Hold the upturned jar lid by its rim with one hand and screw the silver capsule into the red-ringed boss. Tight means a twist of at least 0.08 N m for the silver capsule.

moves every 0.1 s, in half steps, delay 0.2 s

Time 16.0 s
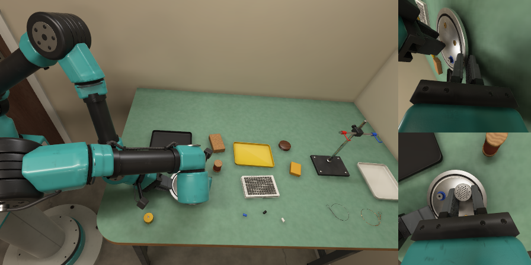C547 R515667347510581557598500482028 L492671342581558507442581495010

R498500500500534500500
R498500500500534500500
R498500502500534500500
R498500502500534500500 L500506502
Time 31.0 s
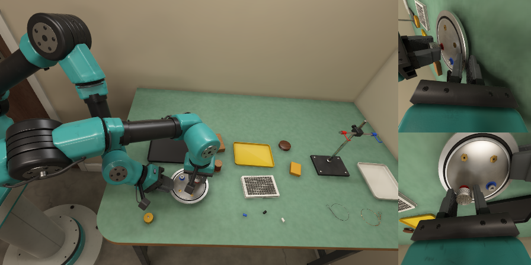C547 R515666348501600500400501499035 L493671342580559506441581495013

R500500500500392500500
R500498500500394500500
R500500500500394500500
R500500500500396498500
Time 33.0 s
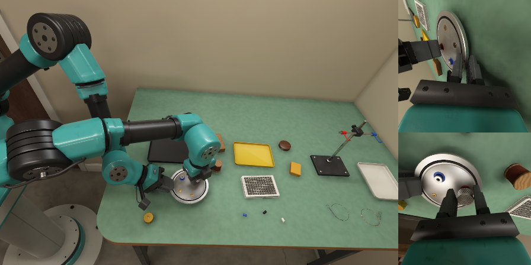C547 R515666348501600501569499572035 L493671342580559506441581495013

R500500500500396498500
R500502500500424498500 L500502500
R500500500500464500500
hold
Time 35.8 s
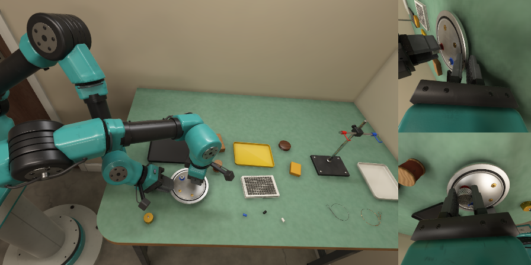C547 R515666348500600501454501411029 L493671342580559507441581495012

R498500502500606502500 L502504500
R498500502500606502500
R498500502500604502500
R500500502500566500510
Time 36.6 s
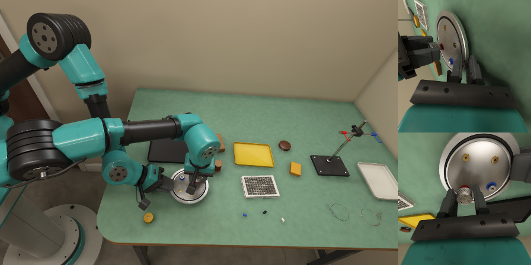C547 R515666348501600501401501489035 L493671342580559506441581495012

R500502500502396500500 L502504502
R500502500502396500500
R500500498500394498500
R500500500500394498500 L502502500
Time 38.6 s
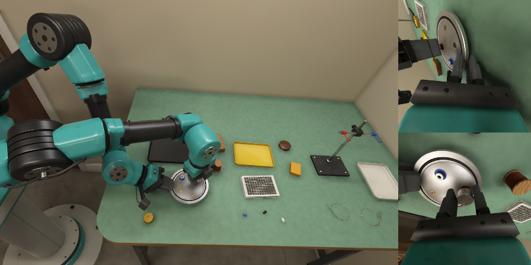C547 R515666348500600501560499580035 L493671342580559506441581495012

R500500500500408500500 L500502500
R502500500500446500500
hold
R500500500
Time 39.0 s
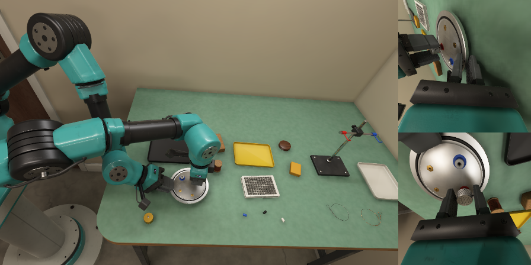C547 R515666348500600501494499600035 L493671342580559506441581495012

L500504500
R500500500500514500492
R500500500500552500500
R500500500500588500500
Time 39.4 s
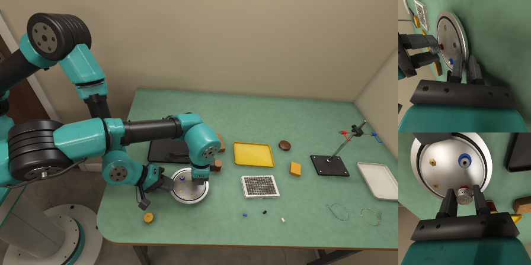C547 R515666348500600501493499600035 L493671342580559506441581495012

R500500500500602500496 L500502500
R500500500500606500500
R500500500500606502500
R500500500500606502500
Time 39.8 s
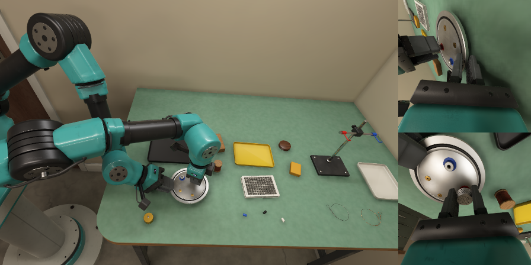C547 R515666348501600501553499585029 L493671342580559506441581495012

R498500498500608500500
R498500498500608500500 L500504500
R500500500500606502500
R500500500500604502500 L502502502
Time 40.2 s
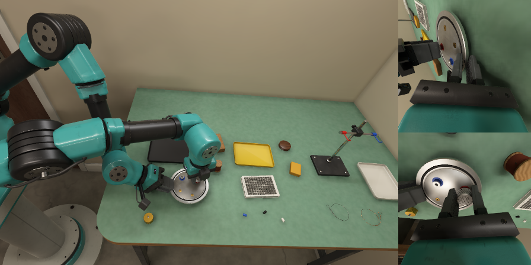C547 R515666348501600501598499520029 L493671341580559506441581496012

R500500500500604502500
R498500500500604502500
R498500500500606500500
R498500500500606500500 L502504502
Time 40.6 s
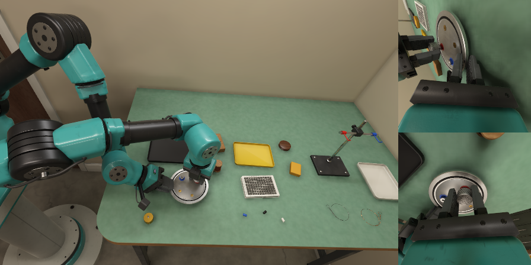C547 R515666348501600500584500445029 L493671341580559506441581496012

R498500500502604502500
R498500500502604502500
R498500500500606502500
R498500500500606502500 L502502502
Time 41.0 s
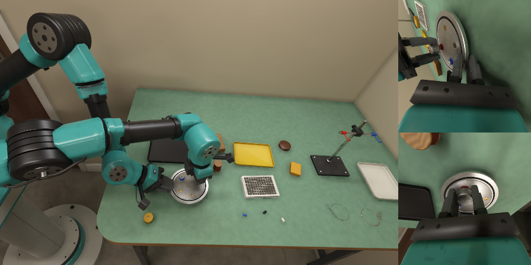C547 R515666348501600501520500402029 L493671341580559506441581496012

R498500502502606502500
R498500502502604502500
R498500500500606502500 L502504500
R500500500500604500500
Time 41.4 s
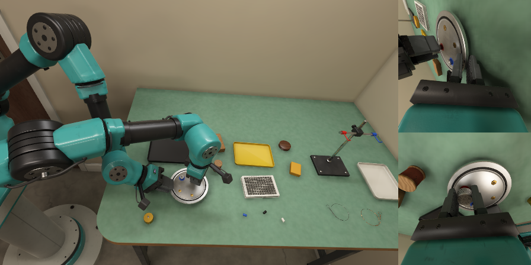C547 R515666348500600501444501417029 L493671342580559506441580495012

R500500500500604500500
R500500502500606502500 L502502500
R500500502500590502510
R500500500500520500506
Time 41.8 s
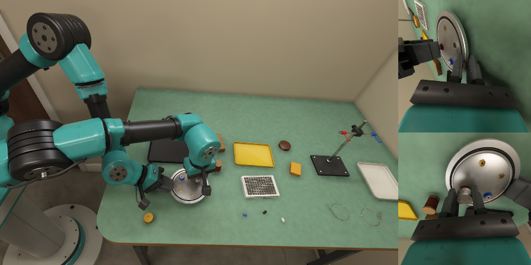C547 R515667348500600501402500481029 L493671342580559506441581495012

R498500500500440500500
R500500500500400500500 L502504500
R500500500500394500500
R500502500500396498500
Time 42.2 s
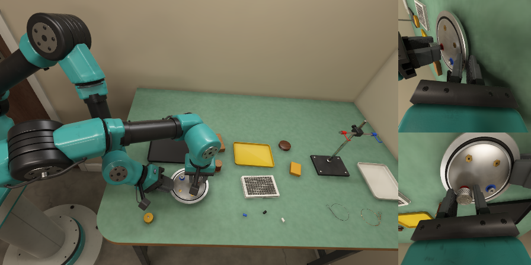C547 R515667348500600501403500477035 L493671342580559506441581495012

R500500500500394498500 L502502500
R500500500500394500500
R500500500500394500500
R502500500500394500500
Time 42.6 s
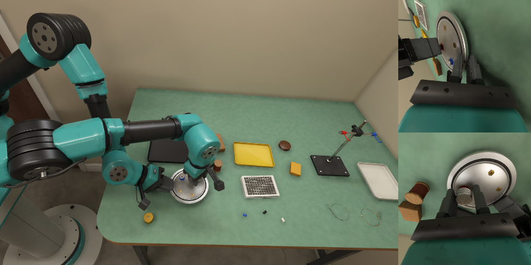C547 R515667348501600501448501415035 L493671342580559506441580495012

R502500500500394500500
R500500500500396500500 L502504500
R498500500500396500500
R500500500500396498500
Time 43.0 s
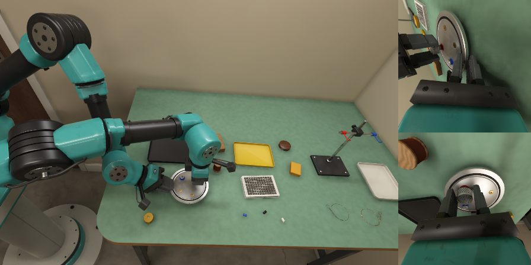C547 R515667348500600501524501403035 L493671342580559506441581495012

R500502500500394498500
R500500500500394500500 L500502500
R502500500500396500500
R502500500500394498500
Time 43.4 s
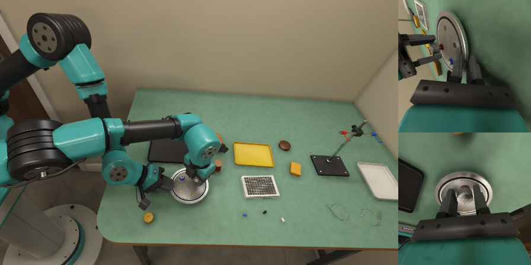C547 R515667348501600501586500449035 L493671342580559506441581495012

R500500498500394498500
R500500500500394500500 L500504500
R500500500500396500500
R500500500500396500500
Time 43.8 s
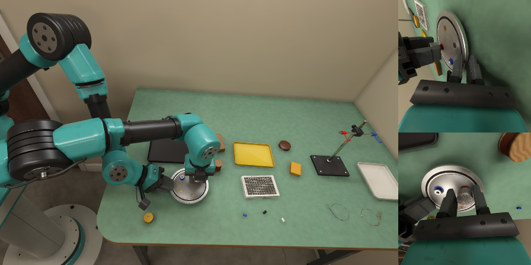C547 R515667348501600501597499525035 L493671342580559506441581495012

R500500500500394498500
R500500500500394498500 L500502500
R500500500500396500500
R500500500500396500500
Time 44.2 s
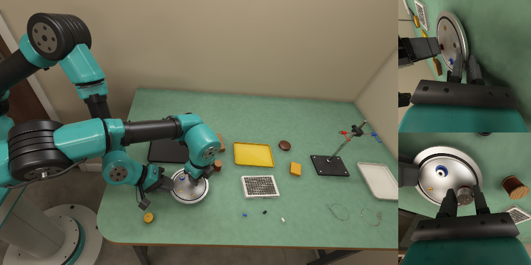C547 R515667348501600501551499586035 L493671342580559506441581495012

R500500500500430500500
R500500500500472500500 L500504500
hold
R500500500
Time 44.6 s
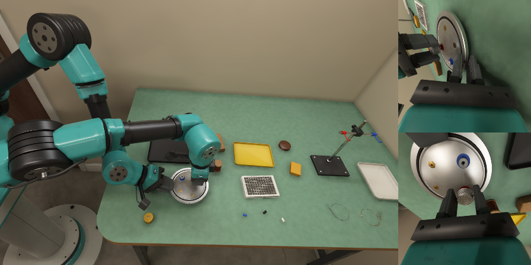C547 R515666348500600501492499600035 L493671342580559506441581495012

R500500500500504500492
R500500500500536500500 L500502500
R500500500500578500500
R500500500500600500496
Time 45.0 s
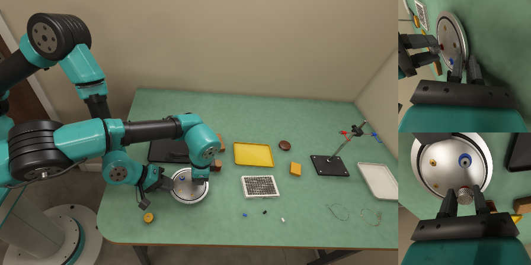C547 R515667348500600501495499600030 L493671342580559506441581495012

R500500500500604500500
R500500498500606500500
R500500498500606502500 L502504500
R500500498500606502500
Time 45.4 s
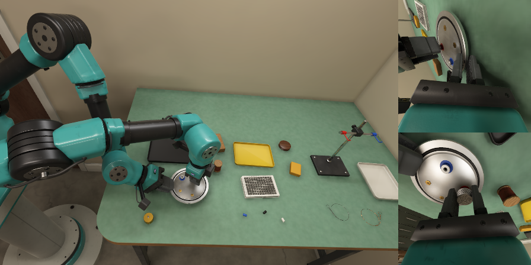C547 R515667348501600501564499577029 L493671342580559506441581495012

R500500500500606502500 L502502502
R498500500500604502500
R498500500500606502500
R498500498500604502500
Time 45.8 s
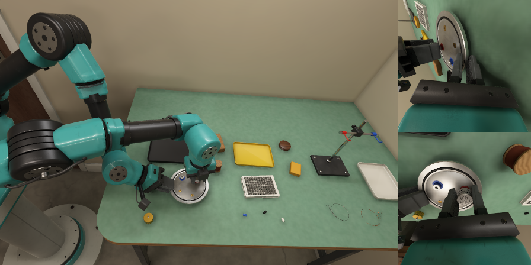C547 R515667348501600501598499519029 L493671341580559506441581496012

R498500498500606502500 L502504502
R498500500500606502500
R498500500500606502500
R498500500500606502500 L502502502
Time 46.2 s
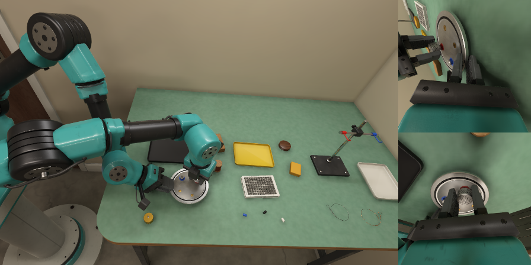C547 R516667348501600501577500436029 L493671341580559506441581496012

R498500500500604502500
R498500500500606502500
R498500500502606502500
R498500500502606502500 L502504502
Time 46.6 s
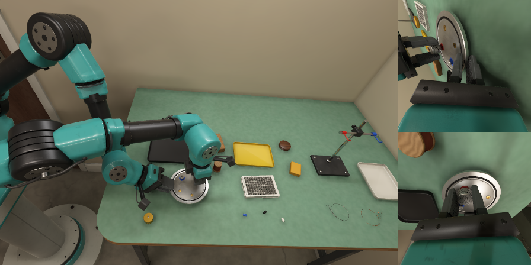C547 R516667348501600500508500400029 L493671341580559506441580496012

R498500500500606502500
R498500502500606502500
R498500502500604502500
R498500502500606502500 L502502500
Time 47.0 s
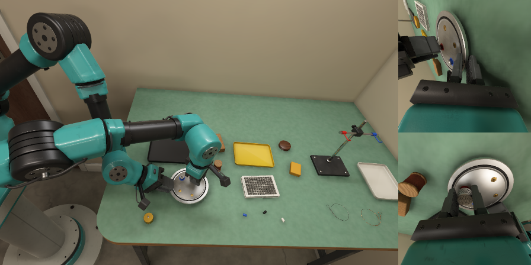C547 R515667348500600501434501424029 L493671341580559506441581496012

R498500500500604502500
R498500500500604502510
R498500502500552500506
R500500502500468500500 L502504502
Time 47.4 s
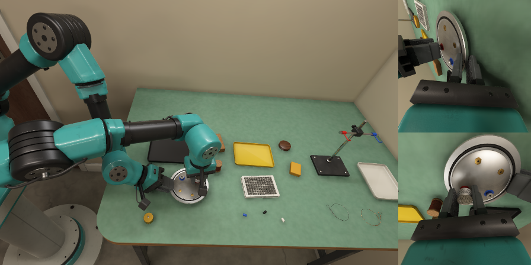C547 R515667348500600501400500493031 L493671342580559506441580495012

R500500500500412500500
R500502498500396500500
R500500500500394500500
R500500500500394500500 L502502500
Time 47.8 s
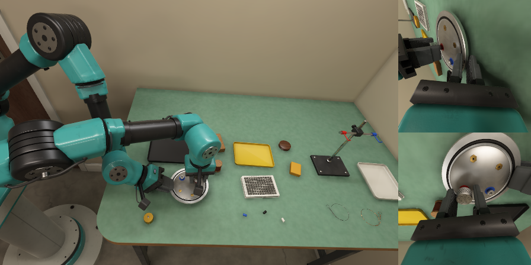C547 R515667348500600501406500466035 L493671342580559506441581495012

R500500500502394500500
R500500500502394500500
R500500500500394498500
R500500500500396498500 L502504502
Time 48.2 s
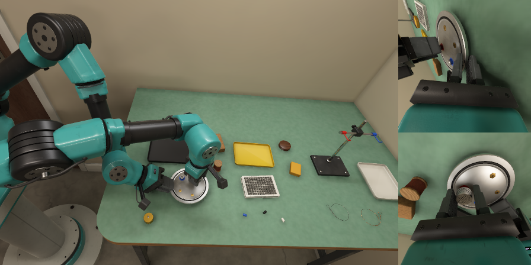C547 R515667348500600501449501414035 L493671342580559506441580495012

R500500500500394500500
R502500500500396500500
R500500500500394500500
R500500500500394498500 L502502500
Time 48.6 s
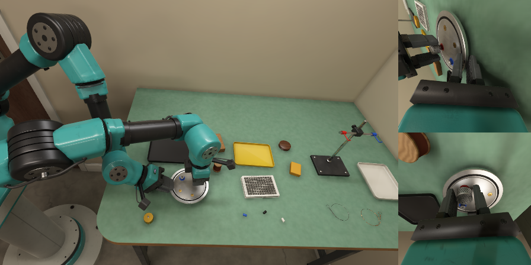C547 R515667348500600501535501406035 L493671342580559506441581495012

R500500500500396498500
R500500500500394500500
R500500500500394500500
R500500500500396498500
